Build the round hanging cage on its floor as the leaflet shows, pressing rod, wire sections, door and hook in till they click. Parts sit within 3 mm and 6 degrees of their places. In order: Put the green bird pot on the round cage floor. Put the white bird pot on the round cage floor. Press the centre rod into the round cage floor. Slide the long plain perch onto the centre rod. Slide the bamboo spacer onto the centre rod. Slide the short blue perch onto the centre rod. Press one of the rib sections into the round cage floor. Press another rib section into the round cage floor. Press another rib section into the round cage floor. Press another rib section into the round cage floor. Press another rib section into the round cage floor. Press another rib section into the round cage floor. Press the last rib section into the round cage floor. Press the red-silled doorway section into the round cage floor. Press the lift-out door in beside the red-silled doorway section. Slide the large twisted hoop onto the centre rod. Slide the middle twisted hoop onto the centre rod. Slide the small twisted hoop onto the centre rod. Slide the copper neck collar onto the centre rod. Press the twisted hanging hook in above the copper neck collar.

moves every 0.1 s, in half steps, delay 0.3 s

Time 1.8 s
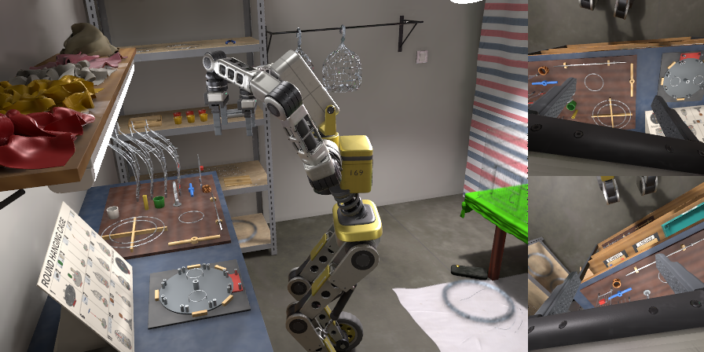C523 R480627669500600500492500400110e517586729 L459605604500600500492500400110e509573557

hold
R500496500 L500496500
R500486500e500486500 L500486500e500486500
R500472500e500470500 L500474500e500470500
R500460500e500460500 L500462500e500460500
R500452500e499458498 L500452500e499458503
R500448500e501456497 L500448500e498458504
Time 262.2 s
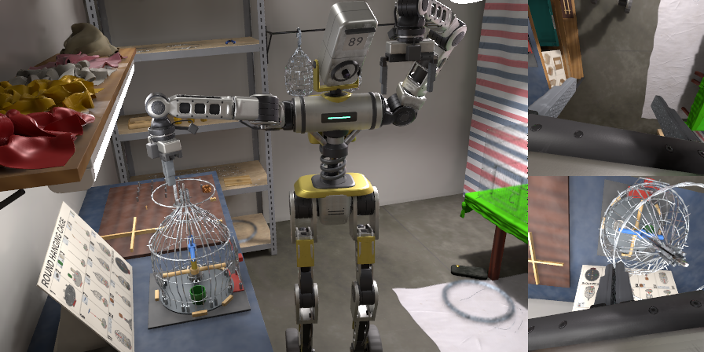C523 R429623531503600497557496418003e494578555 L590569544500600500600500500110e634537597

R500540500
R500524500
R500512500
hold
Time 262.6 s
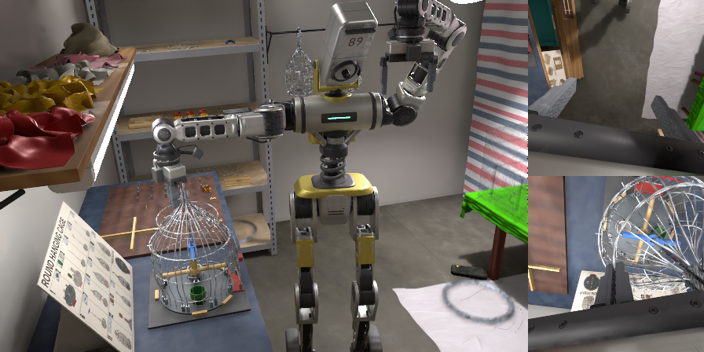C523 R429639531500600500557500418003e498587553 L590569544500600500600500500110e634537597

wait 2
R501498502502500499510
R501498502502500499506
R498500501
hold
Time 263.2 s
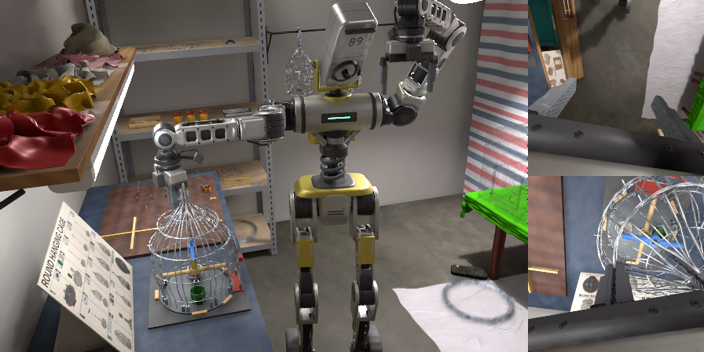C523 R429641531500600500557500418003e498589552 L590569544500600500600500500110e634537597

R500500500
R500496500
R498488501
R498466508496500498500
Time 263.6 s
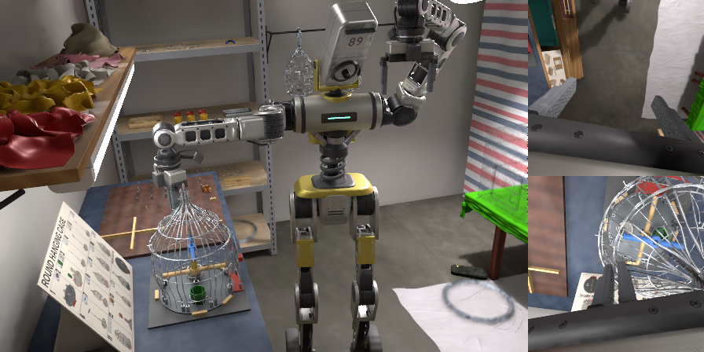C523 R429641531500600501557501418007e498589552 L590569544500600500600500500110e634537597

R495448524493502495540
R489462562490504494540e496462509
R486490596490508494540e495470507
R487520609495522496540e495490503
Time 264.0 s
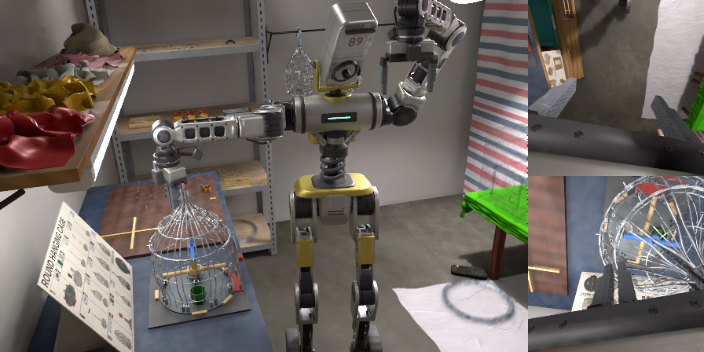C523 R429637531501600500557499418007e497587553 L590569544500600500600500500110e634537597

R488542608500534500540
R492560606503544501527
R491566604504552500500
R488570604504554500500
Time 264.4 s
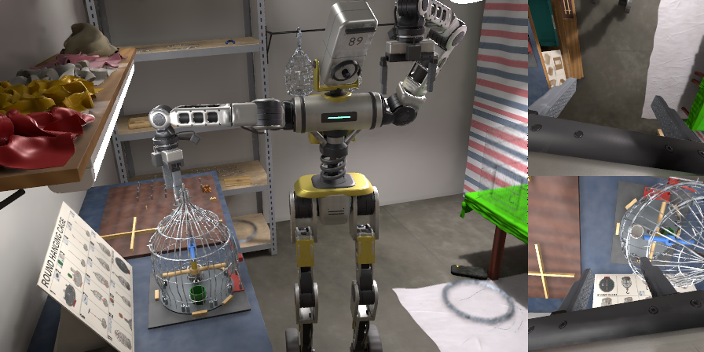C523 R426634549504600493550492414083e496581554 L590569544500600500600500500110e634537597

R488570604505554501500
R491568604505556501500e457530502
R491568602504556500500
R491568602503554498500
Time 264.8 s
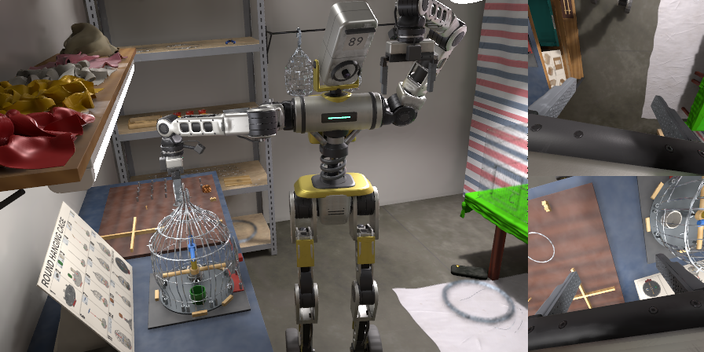C523 R424648572502600494515493401110e492588553 L590569544500600500600500500110e634537597

R490568603504554500500
R491568604504554500500
R491568602503554498500
R492564595502550499500
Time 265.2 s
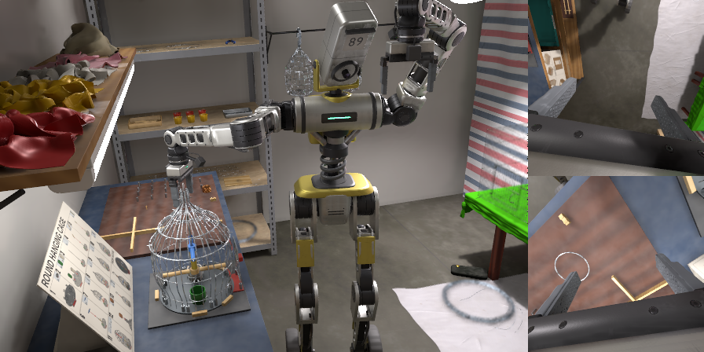C523 R422663595500600496474497404110e479595555 L590569544500600500600500500110e634537597

R493556585503544501500
R495540560503532501500
R498524536502518499500
R500510516502508499500
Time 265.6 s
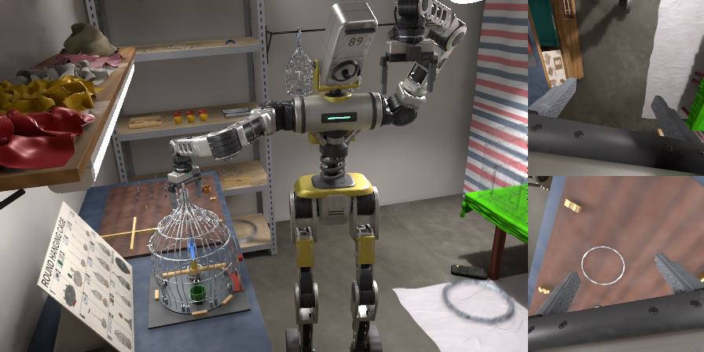C523 R420678617500600499438499422110e462604562 L590569544500600500600500500110e634537597

hold
R500500500500500500500
hold
R499504498
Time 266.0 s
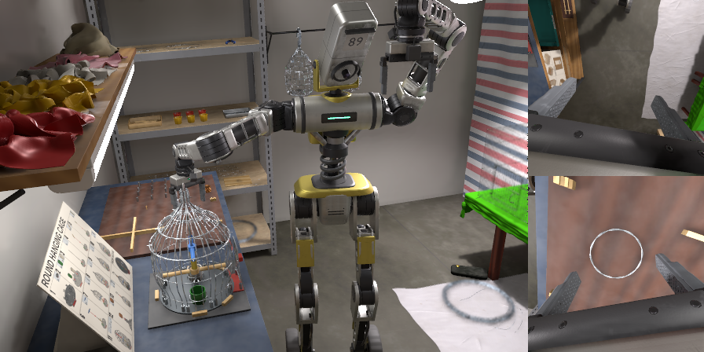C523 R420684626500600500426500433110e455607567 L590569544500600500600500500110e634537597

R501520497
R501538497
R499548498
R500548500
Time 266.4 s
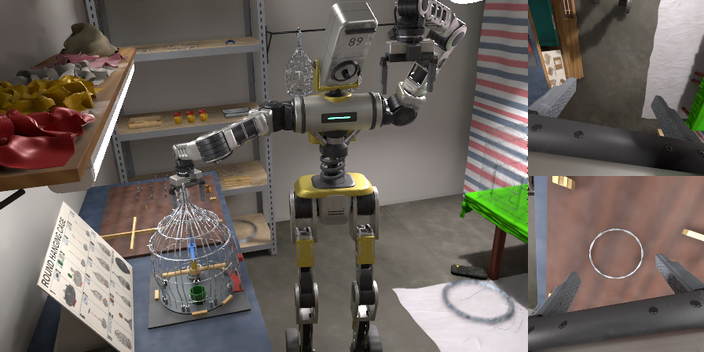C523 R420685626500600500426500433110e455607567 L590569544500600500600500500110e634537597

R500532500
R502516499
hold
R500502500
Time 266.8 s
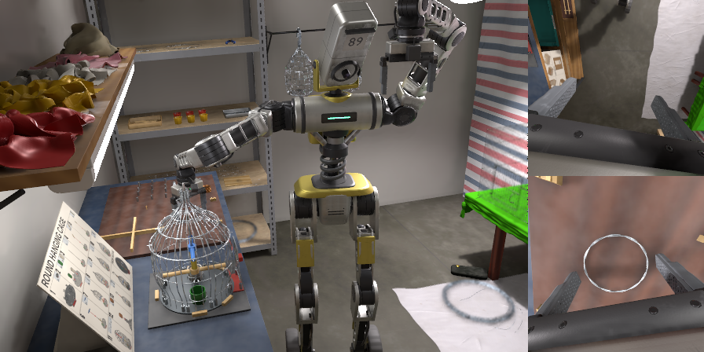C523 R420695626500600500426500433110e454611569 L590569544500600500600500500110e634537597

R498500501500500500483
hold
R500500500
hold
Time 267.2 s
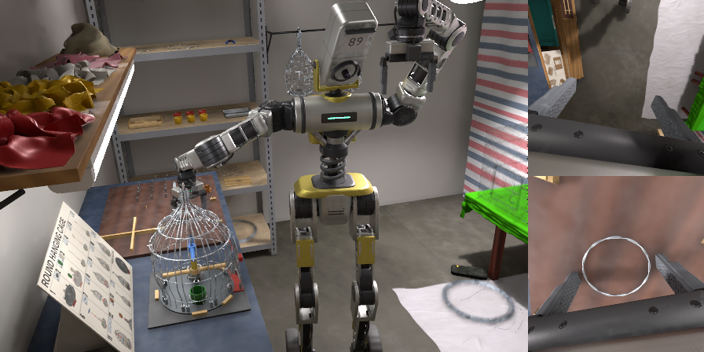C523 R420696626500600500426500433109e453612569 L590569544500600500600500500110e634537597

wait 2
R501480497
R501458490500502500500
R506440467500510500500
R512430440500518500500
R514422420500524500500
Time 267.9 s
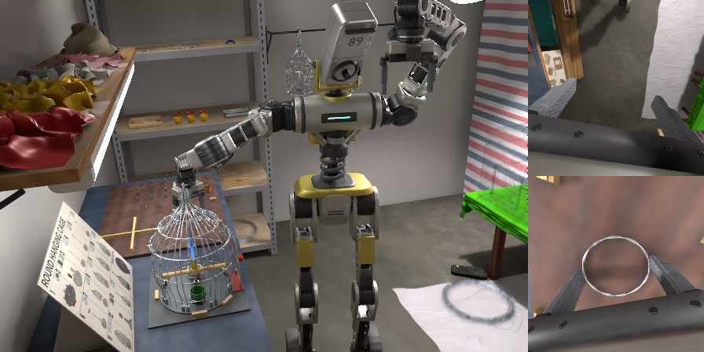C523 R420694626500600500426500433095e454611569 L590569544500600500600500500110e634537597

R516420412500526500500
R516420408500528500500
R518420407499528498500
R518420407499528498500
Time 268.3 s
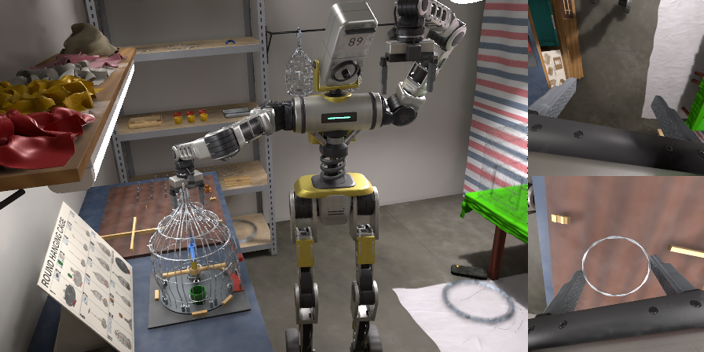C523 R422680614500600500418500443095e465602560 L590569544500600500600500500110e634537597

R516420408500528500500
R516420408500528500500
R516420408500528500500
R516422408500528500500
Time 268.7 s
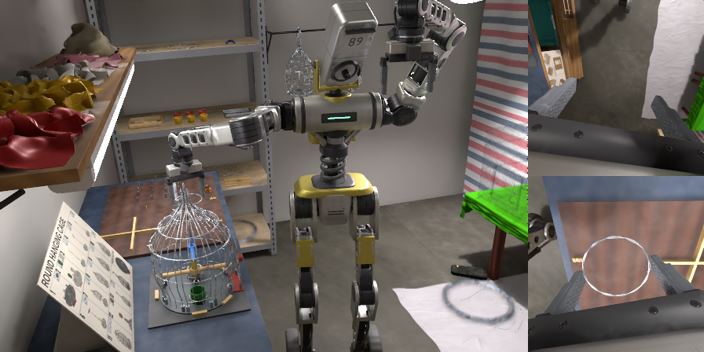C523 R426662594500600500408500461095e484591554 L590569544500600500600500500110e634537597

R516422408499528498500
R516420408499528498500e532472507
R516420408500528500500e526472508
R516420408500530500500
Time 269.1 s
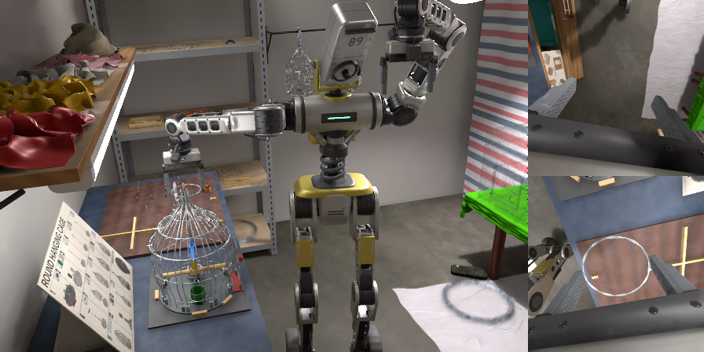C523 R429644574500600500402500481095e499585553 L590569544500600500600500500110e634537597

R518420407498530501500
R515420406498528501500
R515424406499526498500e485470511
R518438402499526498500e476460514
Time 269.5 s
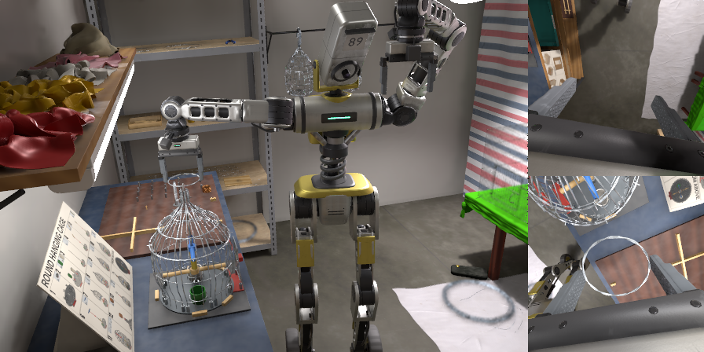C523 R433626553500600501400500502095e504580555 L590569544500600500600500500110e634537597

R519454397498522501500e468472509
R520482399498516501500e464494502
R517506409497510499500
R510510446497506499500
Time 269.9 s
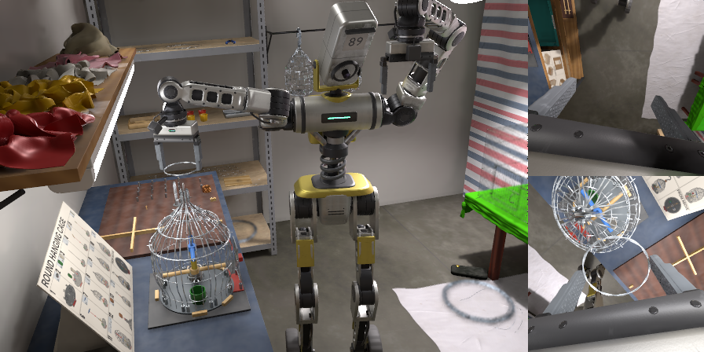C523 R437610532500600501402500522095e502574557 L590569544500600500600500500110e634537597

R502506480
hold
hold
hold
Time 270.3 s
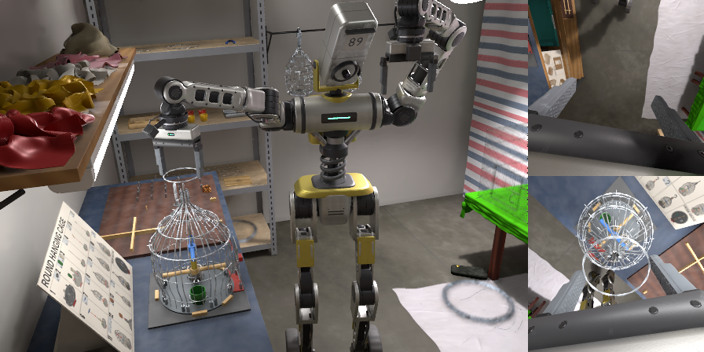C523 R440608515500600501405500530095e495574557 L590569544500600500600500500110e634537597

hold
hold
R498500501
hold
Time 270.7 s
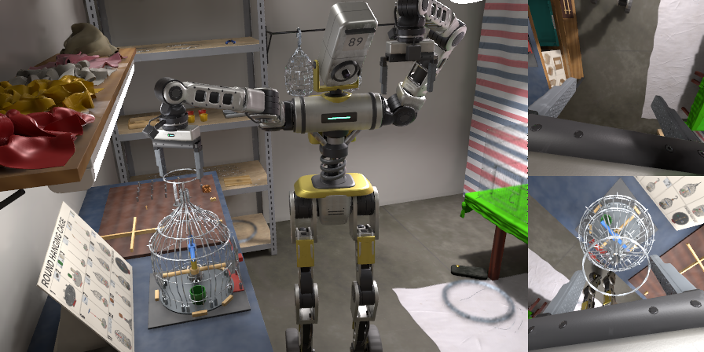C523 R440609514500600500405500530095e495574557 L590569544500600500600500500110e634537597

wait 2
R500512500
R500524500
R500544500
R500562500
R502576499
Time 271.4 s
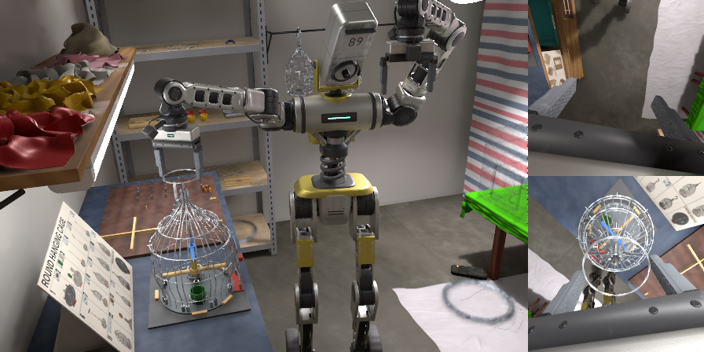C523 R440610514500600500405500530095e495575557 L590569544500600500600500500110e634537597

R500576500e517530490
R500564500
R500548500
R502532499
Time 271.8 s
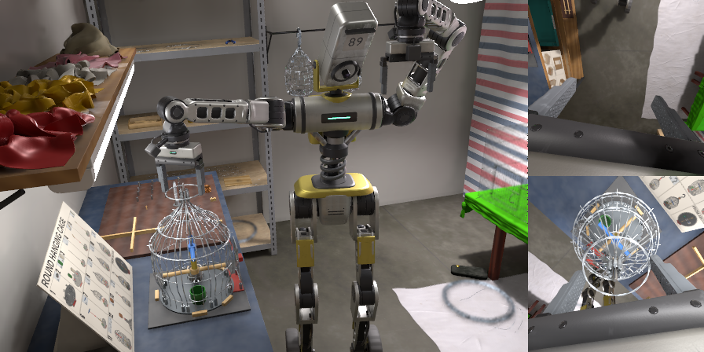C523 R440622514500600500405500530095e499581554 L590569544500600500600500500110e634537597

R502520499
R500510500
hold
hold
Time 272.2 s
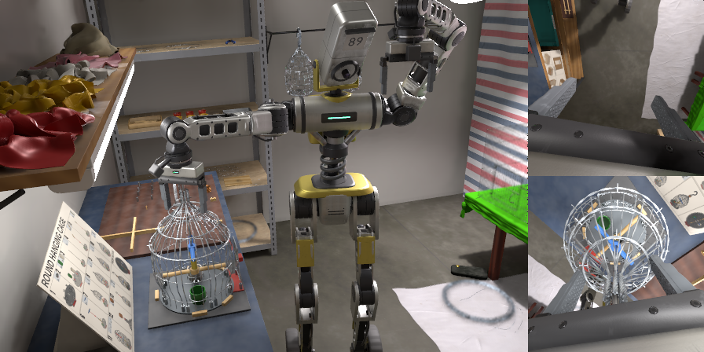C523 R440633514500600500405500530095e501586553 L590569544500600500600500500110e634537597

R500500500500500500513
hold
hold
hold
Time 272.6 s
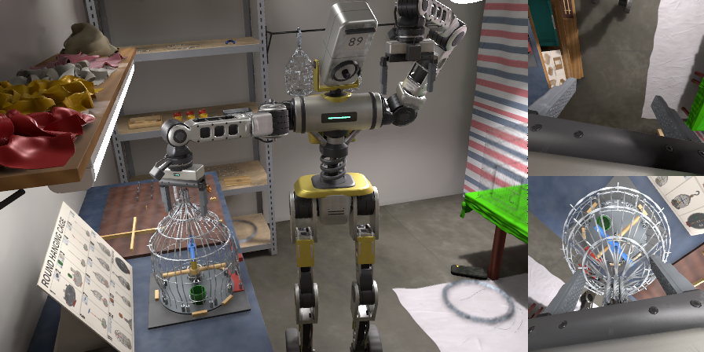C523 R440634514500600500405500530095e501587553 L590569544500600500600500500110e634537597

R500488500
R500466500
R498444501
R498432501
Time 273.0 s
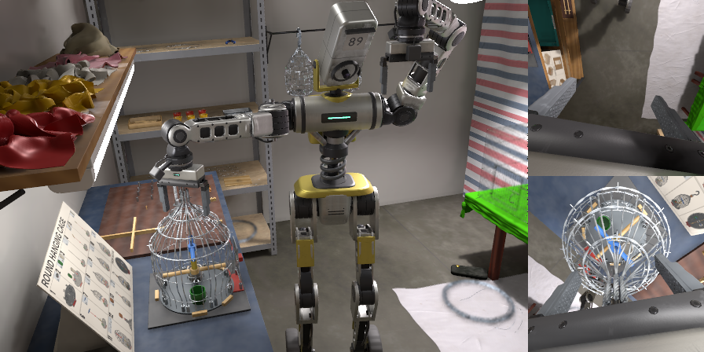C523 R440634514500600500405500530108e501587553 L590569544500600500600500500110e634537597

R500428500
R499430503e482460513
R494448517500502500460
R487476542500506500460
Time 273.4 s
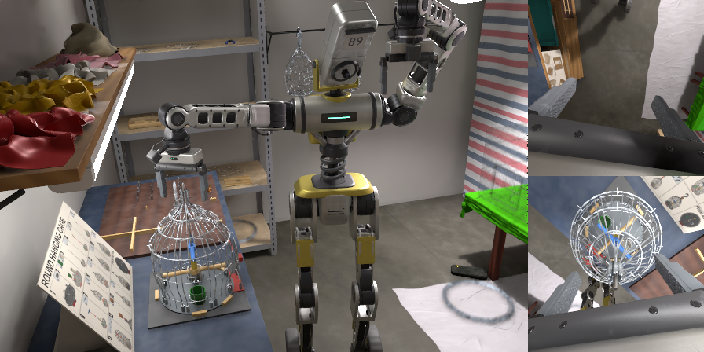C523 R440622514500600500405500530108e499582554 L590569544500600500600500500110e634537597

R478506570500510500460
R470532593500514500481
R465548608502516499500e516512496
R465552612502516499500e505508497
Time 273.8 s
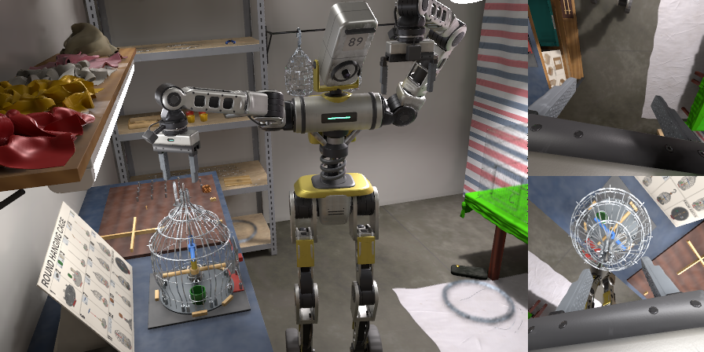C523 R438613521500600499406500533068e498576556 L590569544500600500600500500110e634537597

R463552613502516499500e494510497
R465552612500516500500e482512497
R465552612500516500500e470512496
R465552612503516501500e460512498
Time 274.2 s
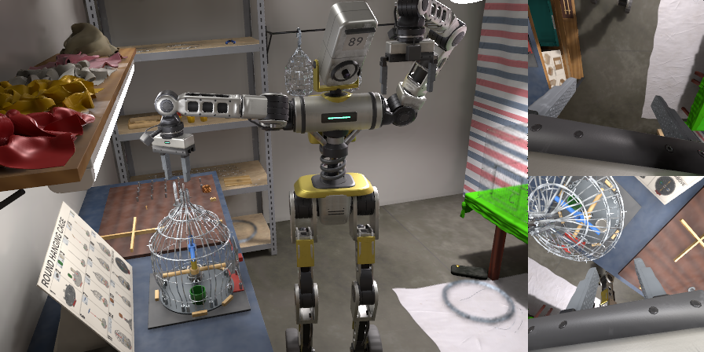C523 R431623544500600499410501544052e502578555 L590569544500600500600500500110e634537597

R465552612503516501500
R464552610502516499500
R464550610500518500500
R467550611500518500500e424510516
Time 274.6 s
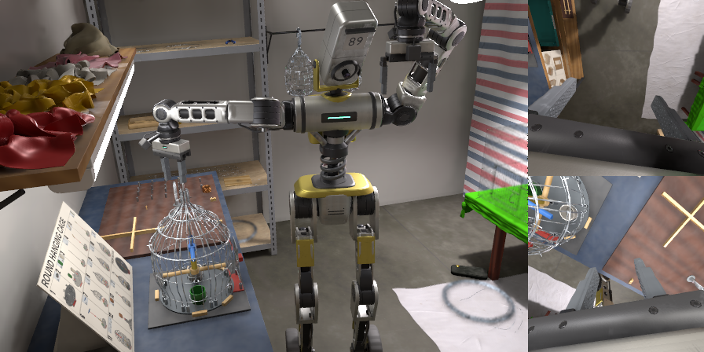C523 R423634568500600500416500555052e495580555 L590569544500600500600500500110e634537597

R474550612501522502500e424512520
R484550613501530502500e424516525
R494550614501538502500e426518528
R507550613502548499500e428520532
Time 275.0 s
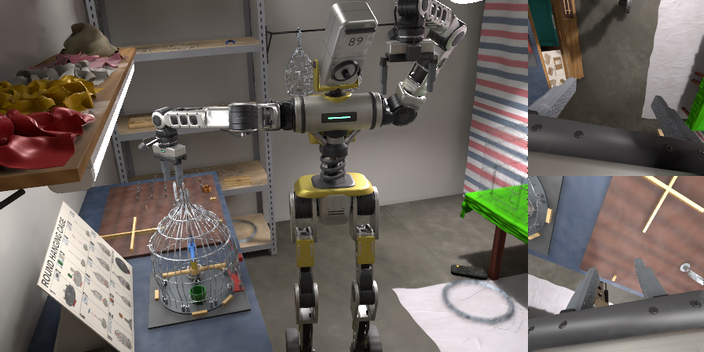C523 R416646593501600499424501565052e480583557 L590569544500600500600500500110e634537597

R516548616502554499500
R518548616500556500500
R520548615500556500500
R520548615500556500500
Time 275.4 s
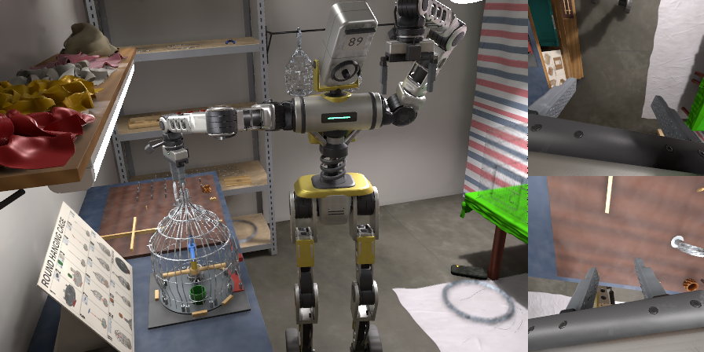C523 R416657618500600500449500586052e463587563 L590569544500600500600500500110e634537597

R520548615503556501500
R520550615503558501500
R520548615500558500500
R520548615500556500500
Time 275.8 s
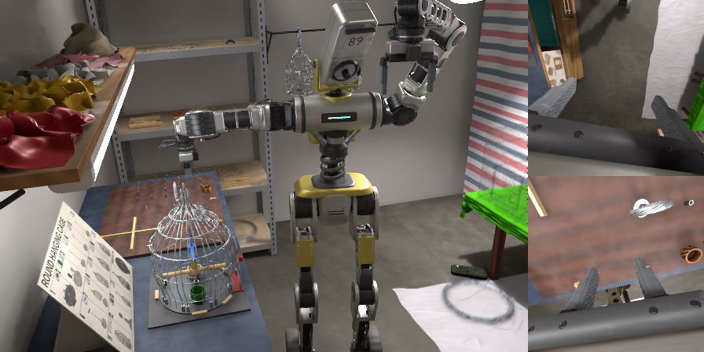C523 R420667643500600499489501599052e446592576 L590569544500600500600500500110e634537597

R518548612501554502500
R518544603503550501500
R515534582502540499500
R510522557500528500500
